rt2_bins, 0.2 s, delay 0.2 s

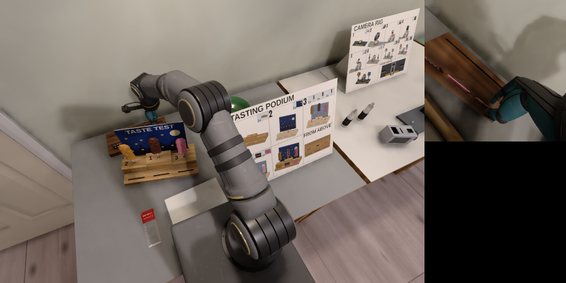R 570 140 76, -42 5 -91, 90 -10 -42, 6, tips 13 26 105, 13 53 105, 5 36 62. Base. Head -23 55. Camera 6 131 722, 52 -22 -82, -39 -92 0

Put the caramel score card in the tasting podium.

0 128 128 122 128 128 128 234 128 128 128 128 129 128 128 128 128 128 128 128 128 128
